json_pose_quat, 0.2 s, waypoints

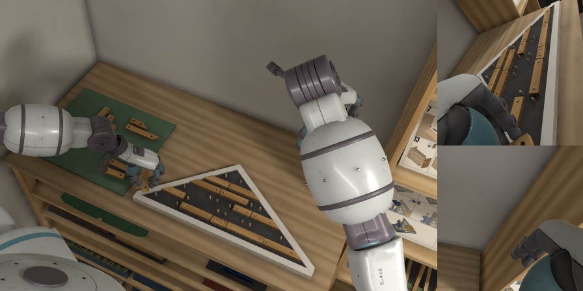R 716 60 568, 0 0 -100, 100 0 0, 119, tips 21 -14 152, 30 130 154, 6 130 155. L 469 485 85, -3 1 -100, -87 50 3, 19, tips 21 -37 153, 34 -75 155, 9 -77 155. Base. Camera 54 -342 1391, 41 48 -78, 78 -62 3
{"right": {"position": [0.716, 0.060, 0.568], "rotation": [0.001, -0.707, -0.707, -0.001], "gripper": 0.119, "thumb": [0.021, -0.014, 0.152], "index": [0.030, 0.130, 0.154], "middle": [0.006, 0.130, 0.155]}, "left": {"position": [0.469, 0.485, 0.085], "rotation": [0.010, 0.500, -0.866, -0.009], "gripper": 0.019, "thumb": [0.021, -0.037, 0.153], "index": [0.034, -0.075, 0.155], "middle": [0.009, -0.077, 0.155]}, "base": [0.000, 0.000, 0.000]}

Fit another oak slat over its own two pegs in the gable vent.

{"left": {"position": [0.479, 0.469, 0.084], "rotation": [0.004, 0.585, -0.811, -0.007], "gripper": 0.004, "thumb": [0.022, -0.040, 0.152], "index": [0.033, -0.074, 0.154], "middle": [0.009, -0.075, 0.154]}}
